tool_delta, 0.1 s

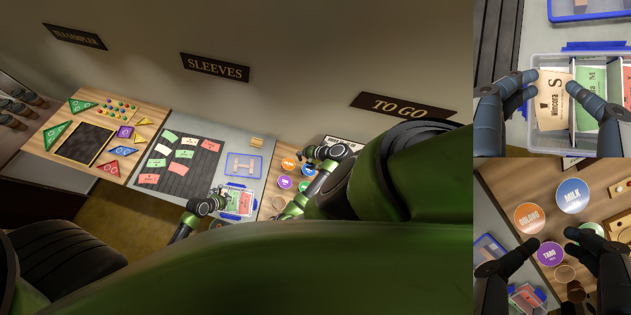R 344 738 309, 10 99 11, 77 -1 -63, 30, tips 0 -24 146, 12 23 147, -12 23 147. L -86 876 183, 2 85 52, 96 13 -24, 34, tips 0 26 145, 12 -25 146, -12 -25 146. Base. Camera 954, 0 91 41, 100 0 0

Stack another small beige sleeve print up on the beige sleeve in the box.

R500500500500500500499t500500499i500500500m500500500 L494502508500500500496t500498499i500503499m500502500 B500500500
